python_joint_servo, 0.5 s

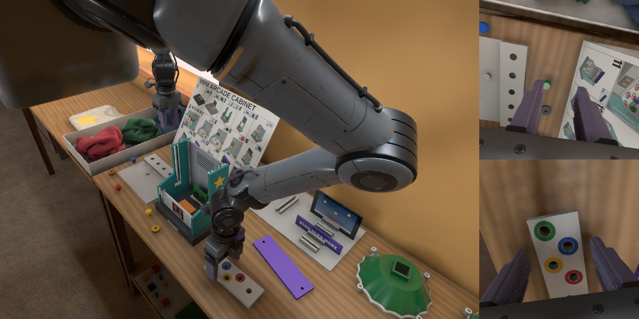R joints 52 38 -126 103 -33 -40 -130, 201 -203 34, 0 0 -100, 100 6 0, 74. L joints 50 55 -84 92 -62 -22 30, 403 333 141, 0 -1 -100, 100 0 0, 38. Torso joints 710. Base. Camera -122 -534 728, 58 55 -60, 71 -70 6
right.servo_j([0.906, 0.664, -2.191, 1.795, -0.579, -0.699, -2.275])
right.gripper.move(0.074)
left.servo_j([0.878, 0.960, -1.467, 1.609, -1.084, -0.386, 0.529])
left.gripper.move(0.038)
torso.move(0.710)
base.move(0.000, 0.000, 0.000)

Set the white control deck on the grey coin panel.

right.servo_j([0.884, 0.642, -2.198, 1.744, -0.545, -0.682, -2.297])
